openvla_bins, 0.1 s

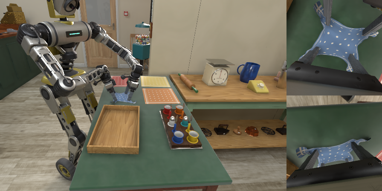R -206 -1 1120, 30 80 52, -25 -46 85, 106. L -113 1 1126, -35 87 35, -28 -45 85, 96. Base. Camera 543, 4 -89 -46

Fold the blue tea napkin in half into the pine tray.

128 130 125 128 128 128 247 128 128 128 128 128 128 225 128 128 128
